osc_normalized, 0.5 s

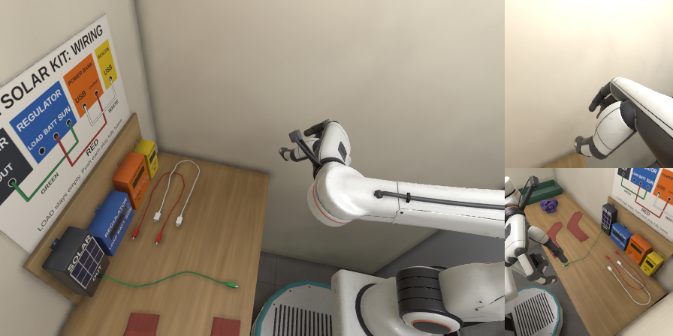R 414 -295 426, 43 -58 -69, -60 -76 27, 42, tips 22 20 175, 22 105 167, 9 62 105, -14 57 94, -30 55 85. Camera 530 238 892, -2 -66 -75, -97 -15 16

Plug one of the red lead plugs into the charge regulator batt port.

[0.438, 0.182, -0.430, 0.315, -0.207, 0.626, 0.71, 0.012, 0.095, -0.111, 0.006, -0.066, -0.026, 0.000, 0.000, 0.000, 0.000, 0.000, 0.000, 0.000, 0.000, 0.000]
